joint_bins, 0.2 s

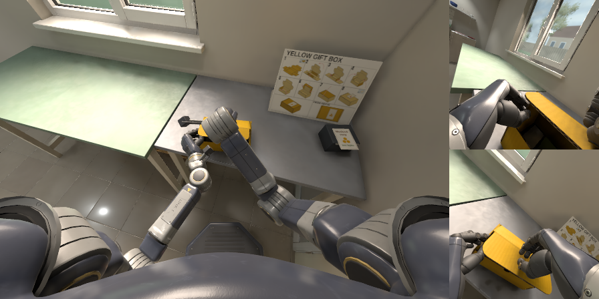R joints -24 31 -21 102 -23 -99 40, 486 13 173, 14 -1 -99, 98 -9 14, 7, tips 16 39 122, 21 61 125, 4 61 125, -12 62 122, -28 64 110. L joints -36 -6 4 94 -81 -48 149, 527 109 102, 88 -31 -37, -42 -86 -28, 0, tips 14 -37 124, 21 -53 126, 4 -49 125, -11 -47 120, -28 -49 109. Torso joints 579. Base. Head 0 58. Camera 100 1 645, 53 0 -85, 0 -100 0

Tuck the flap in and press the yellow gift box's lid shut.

128 122 127 128 126 133 131 47 128 126 128 128 128 128 128 128 128 128 128 128 128 128 128 128 128 128 128 128 128 128 0 128 127 127 128 127 128 128 129 127 128 128 128 128 128 128 128 128 128 128 128 128
